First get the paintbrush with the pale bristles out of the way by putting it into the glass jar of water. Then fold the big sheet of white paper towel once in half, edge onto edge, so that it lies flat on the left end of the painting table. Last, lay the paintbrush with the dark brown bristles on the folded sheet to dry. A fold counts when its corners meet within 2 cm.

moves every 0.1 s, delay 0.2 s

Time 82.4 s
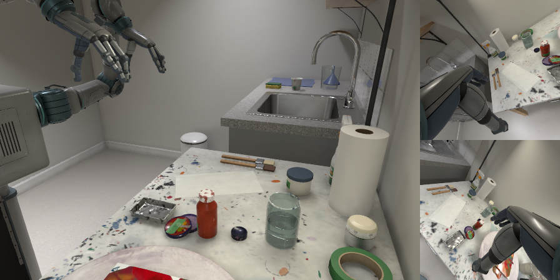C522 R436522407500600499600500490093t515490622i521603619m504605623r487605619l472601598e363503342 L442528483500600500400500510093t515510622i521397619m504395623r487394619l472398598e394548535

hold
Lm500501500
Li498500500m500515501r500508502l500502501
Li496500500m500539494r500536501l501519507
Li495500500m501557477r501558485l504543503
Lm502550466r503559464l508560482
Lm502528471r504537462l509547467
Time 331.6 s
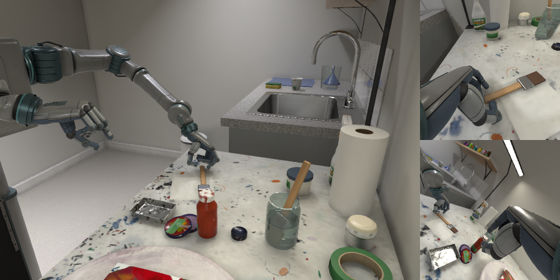C522 R432557398548587515583450526009t515528622i515567623m506537587r491532578l481532571e351478324 L487611468485586452402482498015t518476604i517428606m507464586r492468578l482468570e405524530

L484460522
L483459523
L484459523
L485463521
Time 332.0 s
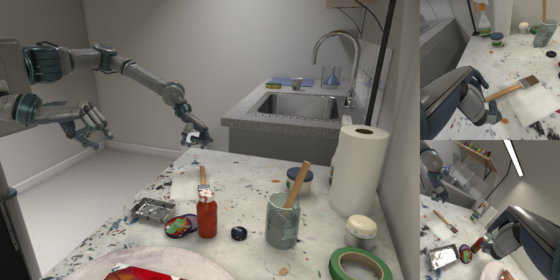C522 R432557398548587515583450526009t515528622i515567623m506537587r491532578l481532571e351478324 L481595477485587452402482498015t518476604i517429606m507464586r492468578l482468570e391522536

L488470517e478495504
L492480512
L496490506
hold
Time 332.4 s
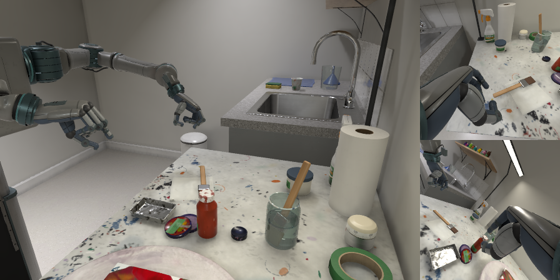C522 R432556398548587515583450526009t515528622i515567623m506537587r491532578l481532571e351478324 L475580485485587452402482498015t518476604i517429606m507464586r492468578l482468570e378521539

L501499500
hold
hold
hold
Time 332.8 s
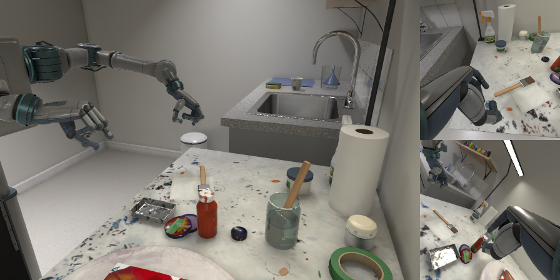C522 R432557398548587515583450526009t515528622i515567623m506537587r491532578l481532571e351477324 L475578486485586452402482499015t518476604i517429606m507464586r492468578l482468570e376520539

hold
hold
hold
hold
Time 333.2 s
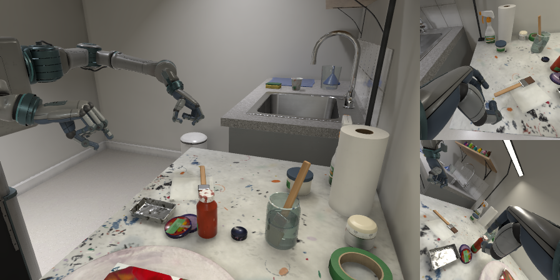C522 R432557398548587515583450526009t515528622i515567623m506537587r491532578l481532571e351477324 L475578486485586452402482499015t518476604i517429606m507464586r492468578l482468570e376520539

hold
hold
hold
hold
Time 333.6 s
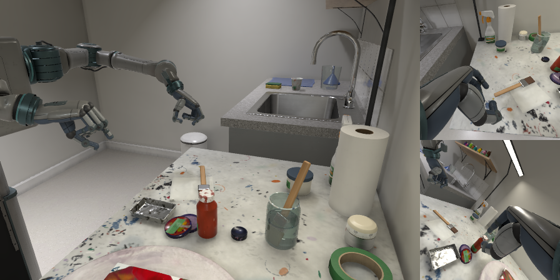C522 R432557398548587515583450526009t515528622i515567623m506537587r491532578l481532571e351477324 L475578486485586452402482499015t518476604i517429606m507464586r492468578l482468570e376520539

done
